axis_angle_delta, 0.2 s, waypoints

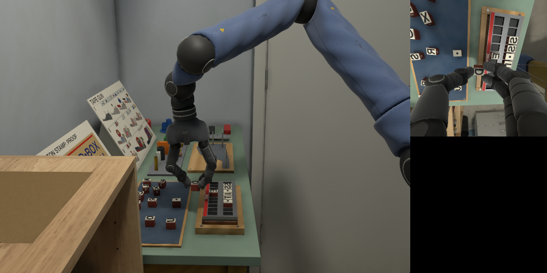R 576 -545 104, -13 -2 -99, -92 37 11, 17, tips 0 -21 176, 15 19 178, -15 19 178. Base. Camera 875 383 523, -32 -90 -29, -94 34 -1

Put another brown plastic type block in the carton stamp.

position: -3.4 0.6 -0.4; rotation: -0.02 0.98 -0.21 2.3; gripper: 0.2; thumb: 0.0 0.7 -0.2; index: 0.0 -0.5 -0.1; middle: 0.0 -0.6 -0.1
base: 0.0 0.0 0.0
